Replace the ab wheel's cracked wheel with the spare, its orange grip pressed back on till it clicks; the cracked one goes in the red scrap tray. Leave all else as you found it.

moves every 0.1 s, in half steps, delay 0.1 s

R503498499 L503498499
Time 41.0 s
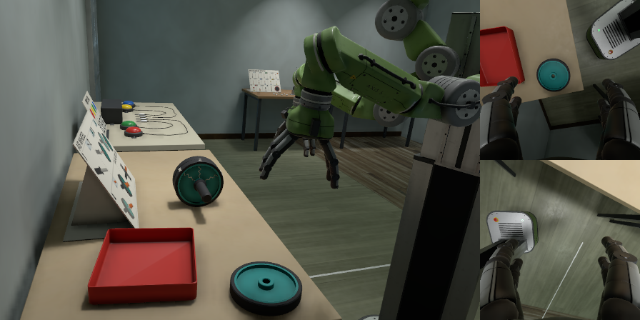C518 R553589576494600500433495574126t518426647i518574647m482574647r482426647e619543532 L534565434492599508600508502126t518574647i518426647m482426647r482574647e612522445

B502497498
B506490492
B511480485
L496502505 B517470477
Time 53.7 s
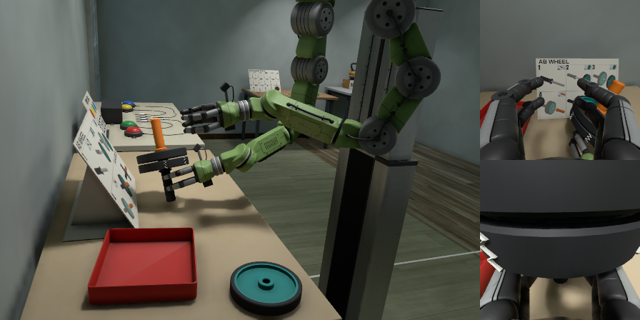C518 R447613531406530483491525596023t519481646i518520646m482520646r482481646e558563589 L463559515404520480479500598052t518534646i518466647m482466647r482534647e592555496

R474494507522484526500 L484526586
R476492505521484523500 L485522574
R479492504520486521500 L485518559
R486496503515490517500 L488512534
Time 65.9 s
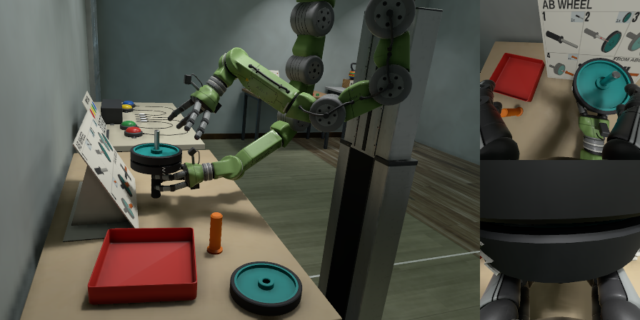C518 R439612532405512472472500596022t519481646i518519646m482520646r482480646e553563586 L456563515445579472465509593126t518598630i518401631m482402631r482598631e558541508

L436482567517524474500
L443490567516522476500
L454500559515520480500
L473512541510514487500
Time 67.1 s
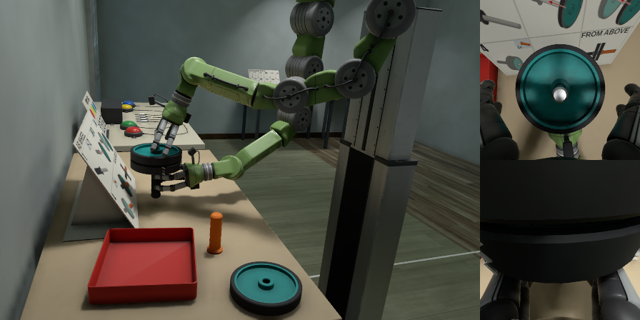C518 R439612532405512472472500596022t518481646i518519646m482520646r482480646e553563586 L440585532460591493485501599126t518598630i518401631m482402631r482598631e539534513

L505524498
L505510498
hold
L503498499
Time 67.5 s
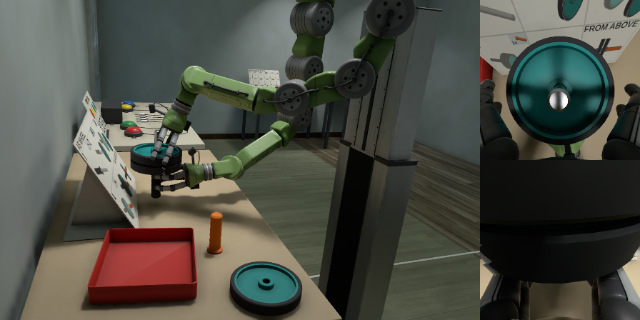C518 R439612532405512472472500596022t518480646i518519646m482520646r482480646e553564586 L440590532460591493485501599126t518598630i518401631m482402631r482598631e539536513

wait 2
L504500500t500496503i500501501m500501501r500498501
L507502499t500491507i500508504m500508504r500492505
Lt500487511i500512508m500512508r500487509
Lt500488509i500511507m500512507r500488508
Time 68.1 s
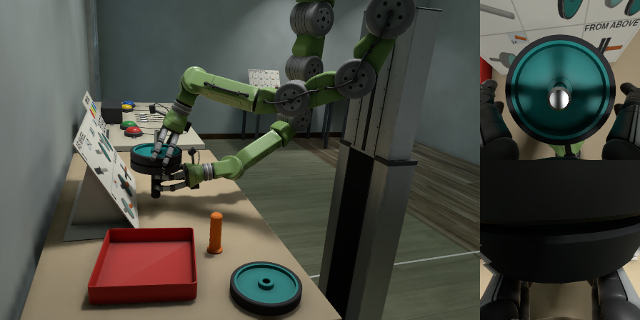C518 R439612532405512472472500596023t518480646i518519646m482520646r482480646e553564586 L441590532460591493485501599126t518592635i518406634m482406634r482593634e540536513

Lt500488508i500510507m500511507r500490507
Lt500501499i500509506m500513508r500489507
Lt500494502i500510505m500506503r500492504
L503496499t500480507i500530510m500526508r500472508
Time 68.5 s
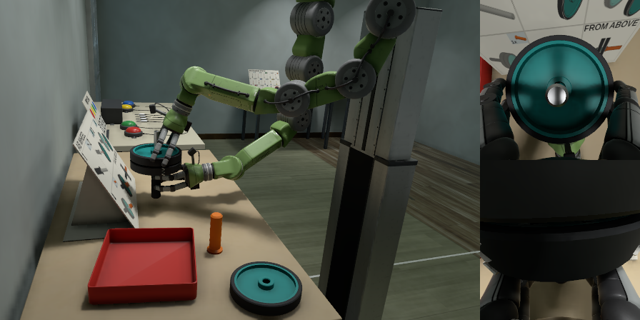C518 R439612532405512472472500596023t518480646i518519646m482520646r482480646e553563586 L441590532460591493485501599126t518587639i518413639m482416641r482585641e540536513

L503484499t500466511i500549511m500545510r500450510
L504466500t500461510i500558510m500553509r500444508
L504442500
L504424500m500552508r500447507
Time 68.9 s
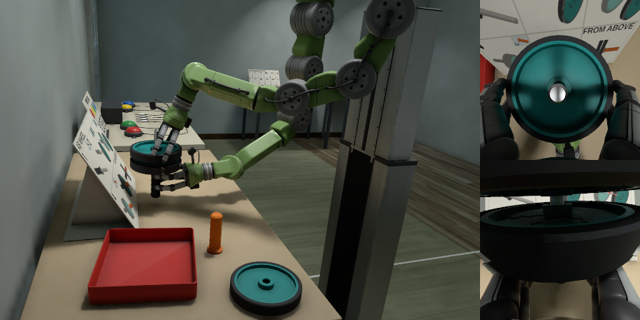C518 R439612532405512472472500596023t518480646i518519646m482520646r482480646e553564586 L441586532460591493485501599126t519583641i518414639m482418641r482579642e540535513

L503412499
L503410499
L503422499
L506438496
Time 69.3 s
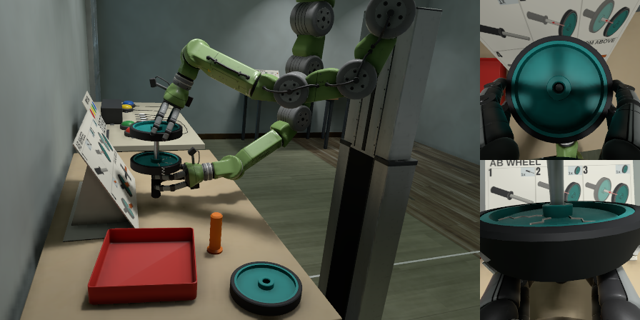C518 R439612532405512472472500596023t518480646i518519646m482520646r482480646e553563586 L441568532459591493485501599126t519583641i518414639m482418641r482579642e539530513

L516454481500498500500
L528468464500496500500
L549482444500492500500
Rt501531484i500456469 L565494429500488500500
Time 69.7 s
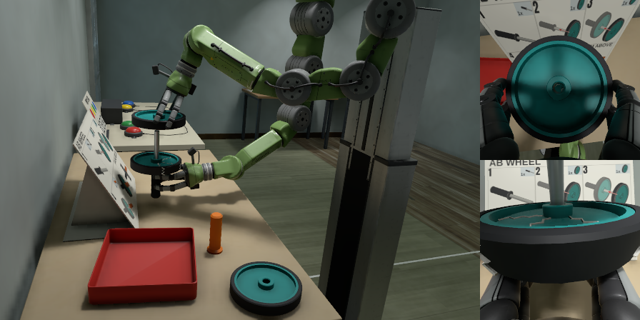C518 R439612532405512472472500596023t518480646i518519646m482520646r482480646e553564586 L445560527459591493483500599126t519583641i518414639m482418641r482579642e540528512

L577508428499488497500r500449507
L583520432499488497500
L586534442499488497500
L586544448499488497500
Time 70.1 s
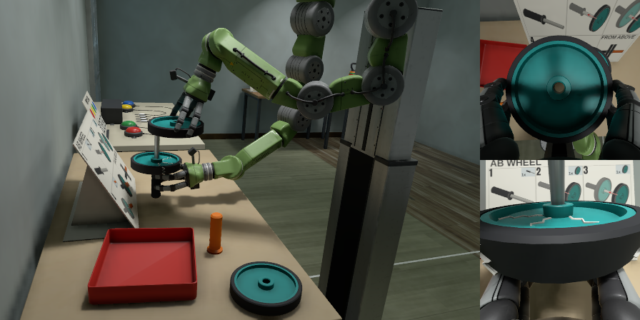C518 R439612532405512472472500596023t519480646i518519646m482520646r482480646e553564586 L461563512460591490475500597126t519583641i518414639m482418641r482579642e553535505

L584554458499488497500
L581562464501488498500
L578570471498490499500
L574576478498492499500
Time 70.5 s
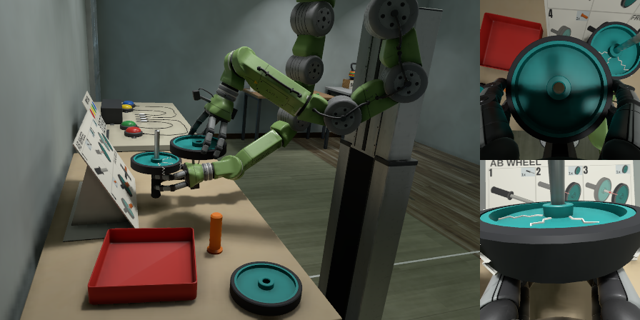C518 R439612532405512472472500596023t519480646i518519646m482520646r482480646e553563586 L480577503462592486466500594126t519583641i518414639m482418641r482579642e576545499

L567582484500492500500t499462509i501558510m501552508r501450507
L560588490501494498500
L552594493499494497500
L545594496
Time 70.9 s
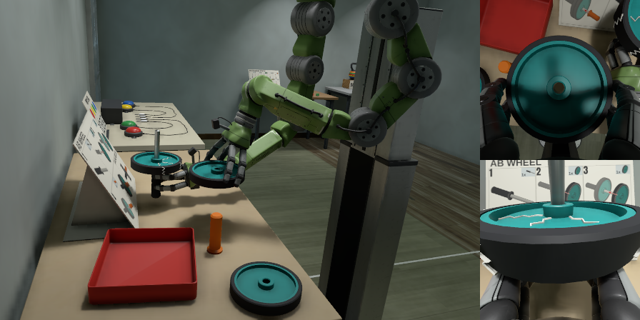C518 R439612532405512472472500596023t519480646i518519646m482520646r482480646e553563586 L492593501464592485462501593126t519583641i518414639m482418641r482579642e588550497

L535598499500496500500
L528598500
L517590500
L511578500
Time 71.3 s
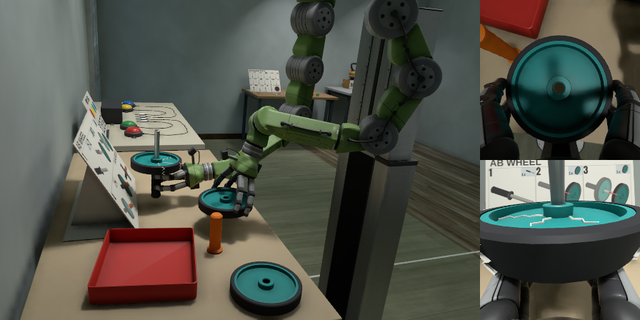C518 R439612532405512472472500596023t519480646i518519646m482520646r482480646e553563586 L499615500465592483460501592126t519583641i518414639m482418641r482579642e596554495

L506560502t498461509i501559510m501552508r501450507
L504544502i501559510m501552508r501451507
L502526501i501559510m501552508r501451507
L502514501i501559510m501552508r501451507
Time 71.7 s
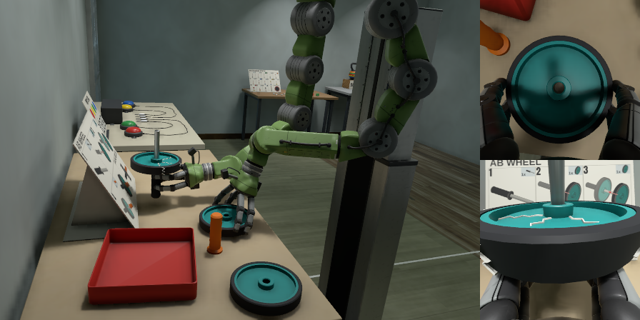C518 R439612532405512472472500596023t519480646i518519646m482520646r482480646e553563586 L499628501464592483460501592126t519583641i518414639m482418641r482579642e596557495

L502504501i501559510m501552508r501451507
L502502501i501559510m501552508r501451507
Li501559510m501552508r501451507
Li501559510m501552508r501452507
Lt499471508i501545511m501539509r501464508
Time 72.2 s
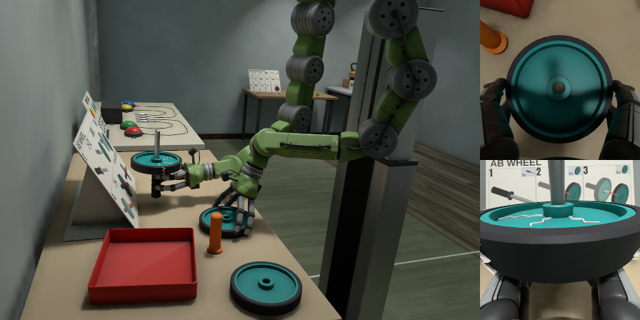C518 R439612532405512472472500596023t519480646i518519646m482520646r482480646e553563586 L499628501464592483460501592126t519583641i518414639m482418641r482579642e596557495

Lt500490504i500514506m500513505r500488504
L502498501t500501500i500499500m500499500r500501500
L502482501t500501499i500499499m500499499r500501499
L502462501t500501499i500499499m500499499r500501499
L500434500t500502499i500498499m500499499r500501499
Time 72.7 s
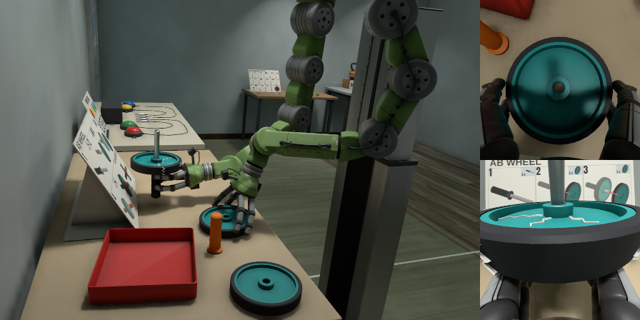C518 R439612532405512472472500596023t519480646i518519646m482520646r482480646e553564586 L499625501464592484460501592126t519585640i518412638m482415639r482581641e596556495

L498414499t500506495i500495496m500494496r500506496
Rr500543475 L489402500t500511491i500490493m500486492r500514492
L480396501500502500500t500511490i500489492m500485491r500516490
L469396502t500507494i500493495m500491494r500511493
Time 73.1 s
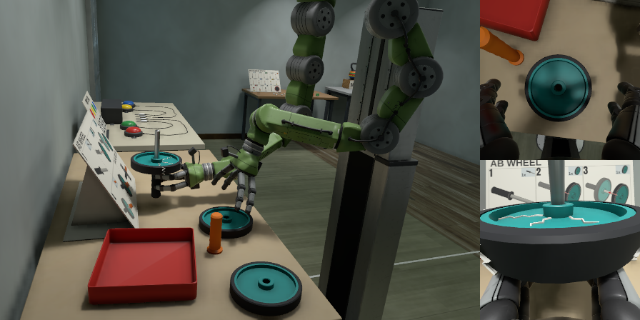C518 R439612532405512472472500596023t519480646i518519646m482520646r482480646e553563586 L497608501464592484461500592126t519594633i518404633m482405634r482591636e596554495

L460398503500504500500i500499499m500498499r500505497
L452400506498506499500m500501501
L446404511498506499500t500500501r500502499
L438412516500506500500
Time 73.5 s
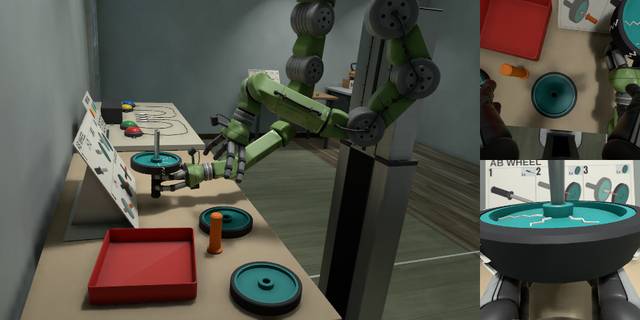C518 R439612532405512472472500596023t519480646i518519646m482520646r482480646e553563586 L488586501463592485464501593126t519598629i518403632m482401631r482598631e587550497

L432418520500508500500
L427426526500510500500
L424432534500510500500
L421440541502510501500
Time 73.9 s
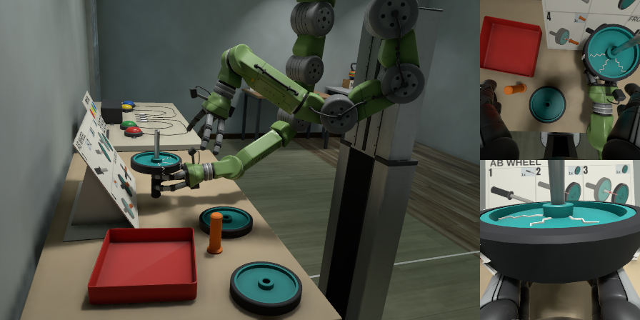C518 R439612532405512472472500596023t519480646i518519646m482520646r482480646e553563586 L472570506462592487470501595126t519598630i518403632m482401631r482599631e569543500

L420452549502510501500
L420462558501512503500
L422472565501512503500
L429488568501512503500
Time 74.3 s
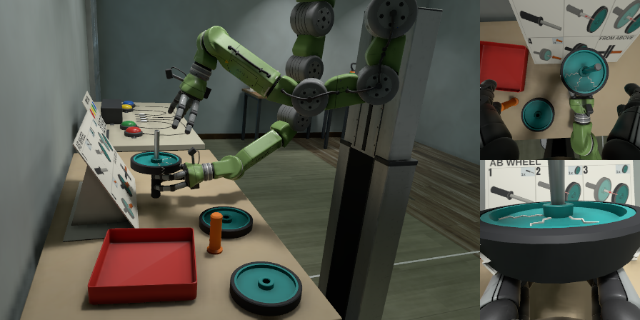C518 R439612532405512472472500596023t519480646i518519646m482520646r482480646e553563586 L452560519462592491478501598126t519598630i518403632m482401631r482599631e546531508

L439500570501512503500
L458514556501508503500
L475526540501506503500
L491544518
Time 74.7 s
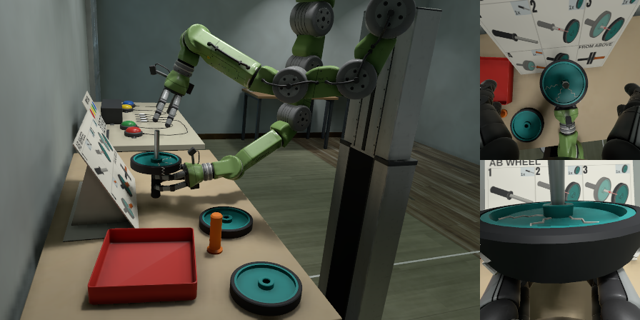C518 R439612532405512472472500596023t519480646i518519646m482520646r482480646e553564586 L441562531462592493485501599126t519598630i518403632m482401631r482599631e537527513

L500558504
L505576498
L503586497501500503500
L503588499
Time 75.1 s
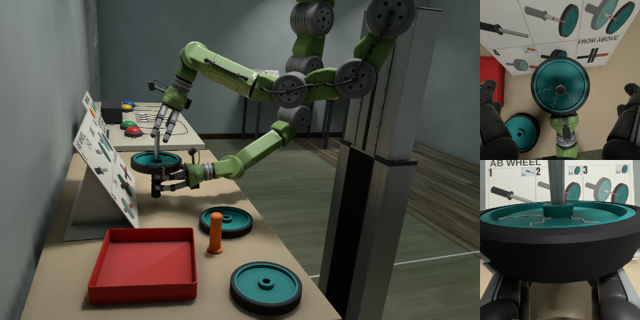C518 R439612532405512472472500596023t519480646i518519646m482520646r482480646e553564586 L441575532461592494485501599126t519598630i518403632m482401631r482599631e538531513

L503586499
L503572499
L503558499
L503540499
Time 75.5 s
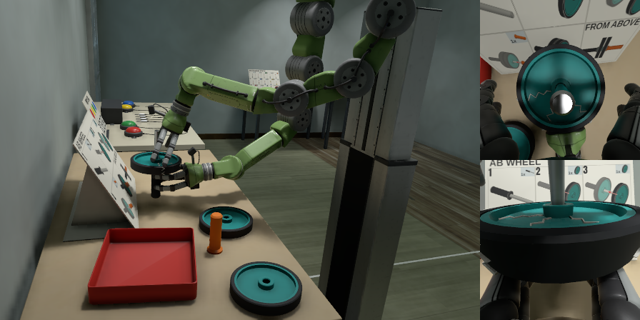C518 R439612532405512472472500596023t519480646i518519646m482520646r482480646e553563586 L440593532461592494485501599126t519598630i518403632m482401631r482599631e539537513

L504528500
L504514500
hold
hold
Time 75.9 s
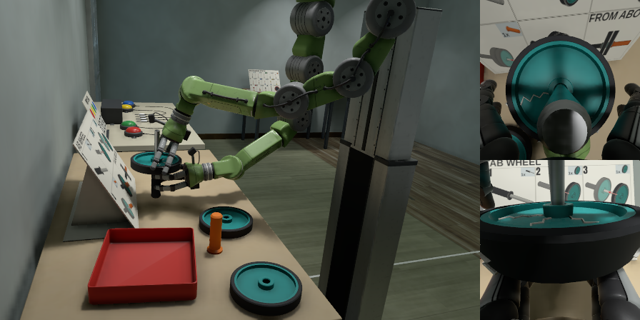C518 R439612532405512472472500596023t519480646i518519646m482520646r482480646e553563586 L440597532460592494485500599126t519598630i518403632m482401631r482599631e539538513

L503502499t500495504i500503502m500502501r500497502
Lt500490508i500509506m500508504r500491505
L503502499t500487510i500513508m500512507r500488508
Lt500488509i500511507m500512507r500489507
Li500510507m500511508r500489508
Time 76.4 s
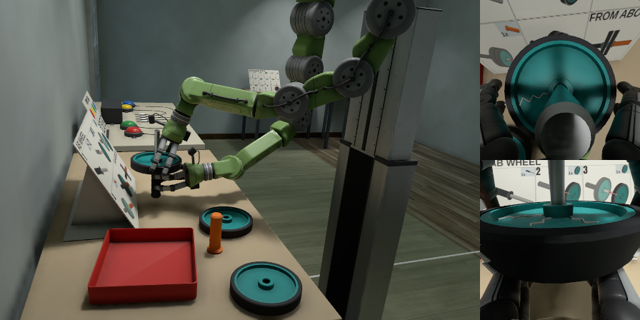C518 R439612532405512472472500596023t519480646i518519646m482520646r482480646e553563586 L440598532460592494485500599126t519589637i518410637m482408635r482591636e539538513

Lt500502498i500501500m500511507r500487508
Lt500493503i500510505m500506503r500492504
L503498499t500479508i500530510m500525508r500471509
L503484499t500465511i500551512m500546510r500451510
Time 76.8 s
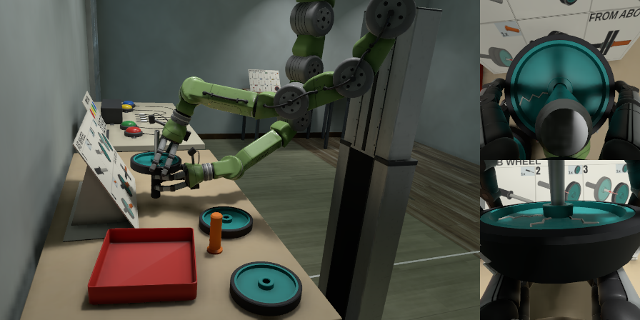C518 R439612532405512472472500596023t519480646i518519646m482520646r482480646e553563586 L440598532460592494485500599126t519586639i518413638m482415640r482585640e539538513

L505468498t499461511i500558511m500551509r500446509
L504442500t499462510i500558510r500449508
Ri500456471 L504422500i500558510
L504410500r500450508
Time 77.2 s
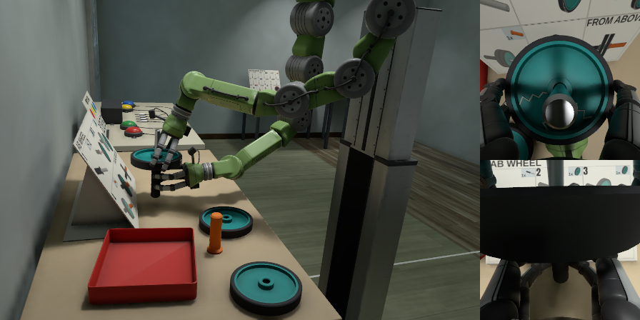C518 R439612532405512472472500596023t519480646i518519645m482520646r482480646e553563586 L441590532460591494485500599126t519584640i518414639m482418640r482580641e540536513

L504408500
L503404499
L503412499
L504428495
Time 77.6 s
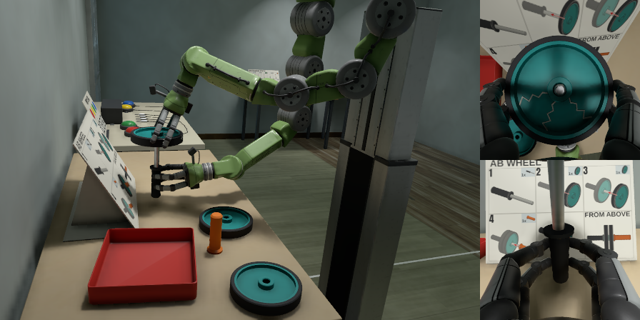C518 R439612532405512472472500596023t519480646i518519645m482520646r482480646e553563586 L441571532460591494485500599126t519584640i518414639m482418640r482580641e538530513

L505446489500498500500
L508462464500492500500
L510474437500486500500
L514492413500482500500
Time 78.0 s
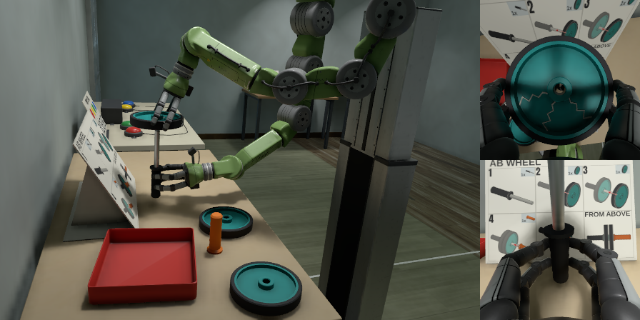C518 R439612532405512472472500596023t519480646i518519645m482520646r482480646e553563586 L442561529460591493483500599126t519584641i518414639m482418640r482580642e538528512

L515502400501480498500t499462509i500559510r500452508
L517512395501478498500
L517518395500478500500
L518526397498478499500
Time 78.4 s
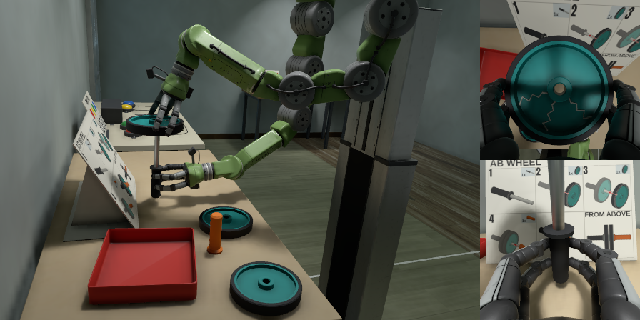C518 R439612532405512472472500596023t519480646i518519645m482520646r482480646e553564586 L445562508462592488469499595126t519584640i518414639m482418640r482580641e540530504

L517530399499478497500
L515534400500480500500
L514538402500480500500
L515542405500480500500
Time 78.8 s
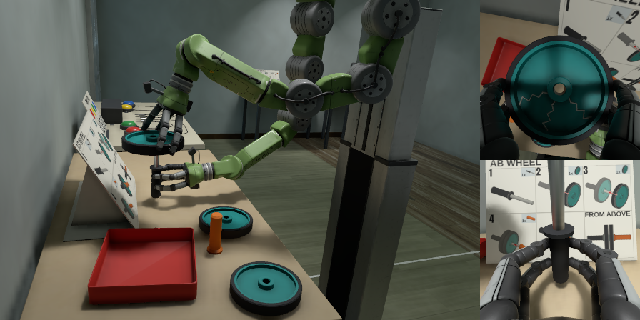C518 R439612532405512472472500596023t519480646i518519645m482520646r482480646e553564586 L448569486465592483455499589126t519584640i518414639m482418640r482580641e544534497

L516546407498480499500
L515554409498480499500
L514558413498482499500t499461510i501560510m501549509r501453509
Rt500532484r500544474 L513564419500484500500
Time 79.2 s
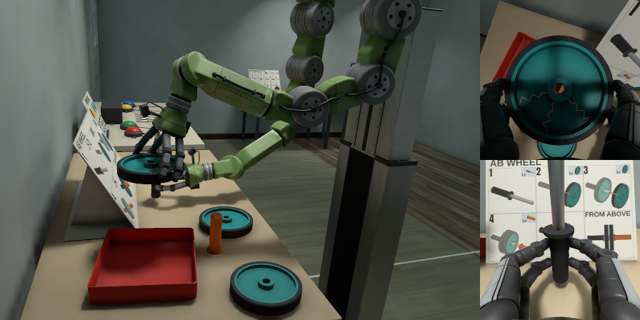C518 R439612532405512472472500596023t519480646i518519645m482520646r482480646e553564586 L451581463469592478440500580126t519584640i518414639m482418641r482580641e546539489

L513568425500484500500
L513576432499486502500
L511582442499488502500
L508582458499490502500m501549508r501454508
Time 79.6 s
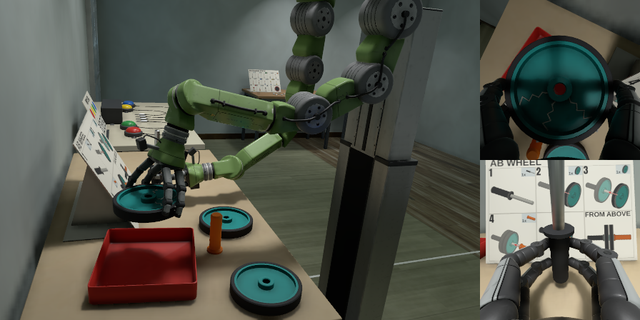C518 R439612532405512472472500596023t519480646i518519645m482520646r482480646e553564586 L453595449472593475433500574126t519584640i518414639m482418641r482580641e546541484

L506576474499494502500
L505556489i501561509m501548508r501454508
L503534497497500501500
hold
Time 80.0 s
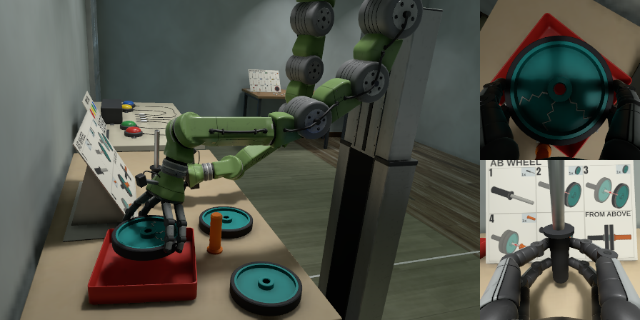C518 R439612532405512472472500596023t519480646i518519645m482520646r482480646e553564586 L454611442473593474429499570126t519584640i518414639m482418640r482580641e544543482

L503500503
L503498503
Lt498460510i501561510m501548509r501455509
hold
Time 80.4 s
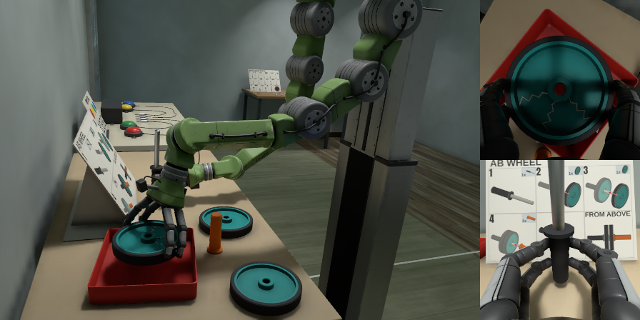C518 R439612532405512472472500596023t519480646i518519645m482520646r482480646e553564586 L454614442473592473429500570126t519584640i518414639m482418640r482580641e544544482

Li501562510m501548509r501455509
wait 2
L501496503i501562510m501548509r501455509
Li501562510m501548509r501456509
L501496503i501562510m501548509r501456509
Li501562510m501548509r501456509
Lt498459510i501562510m501547509r501456509
Li501563510m501547509r501456509
L503504499501500503500i501563510m501547509r501456509
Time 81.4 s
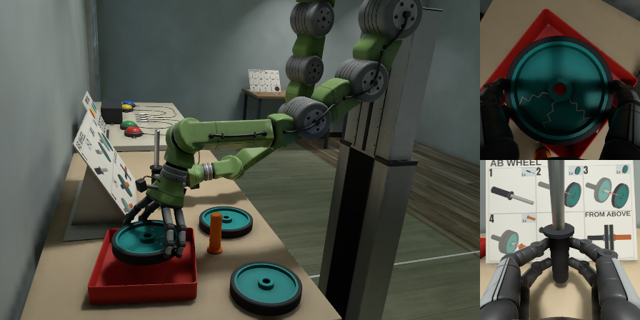C518 R439612532405512472472500596023t519480646i518519645m482520646r482480646e553564586 L454614442473592473429500570126t519584640i518414639m482418640r482581641e544543482

L503518497502498505500i501563509m501547508r501456508
L505530498501498507500i501563509m501547508r501457508
L504538500i501563510m501547509r501457509
L502542501i501563509m501547509r501457509
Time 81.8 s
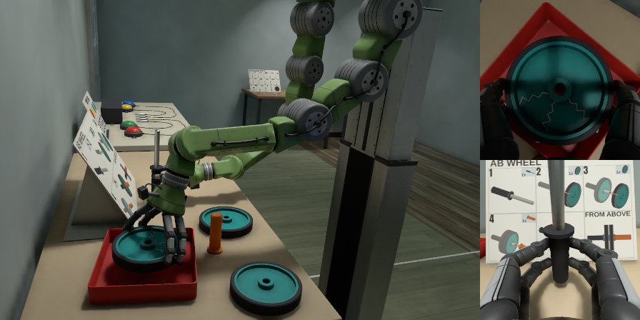C518 R439612532405512472472500596023t519480646i518519645m482520646r482480646e553564586 L454619442470592474428497570126t519584640i518414639m482418640r482581641e545545482

L500540500i501563509m501547509r501457509
L504532502i501563509m501547509r501457509
L504520502i501563509m501547509r501457509
L502506501i501563509m501547509r501457509
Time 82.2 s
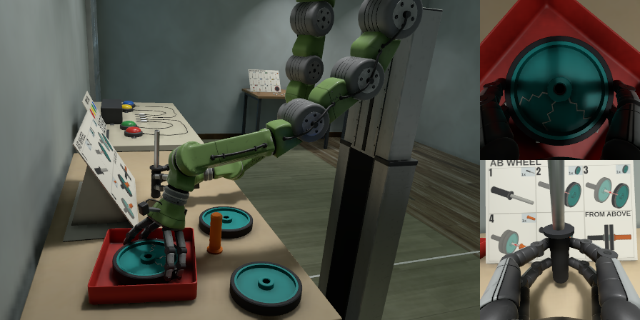C518 R439612532405512472472500596023t519480646i518519645m482520646r482480646e553564586 L454627441470592474428497570126t519584640i518414639m482418640r482581641e543545481

Li501564509m501547509r501458509
Li501564509m501547509r501458509
Li501564509m501547509r501458509
Li501564509m501547509r501458509
Lt499479508i501532511m501523508r501479507
Lt500501500i500500501m500500501r500500501
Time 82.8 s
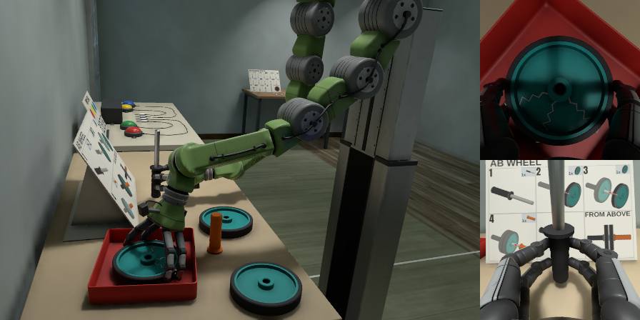C518 R439612532405512472472500596023t519480646i518519645m482520646r482480646e553563586 L454628441471592473429498570126t519585640i518414639m482418640r482581641e542544481

L504490502t500501500i500499500m500499500r500501500
L504472502t500501499i500499499m500499499r500500499
L500448500t500501499i500499498m500499499r500500499
Ri501457472m501457474 L500428500t500502498i500498497m500498498r500502498
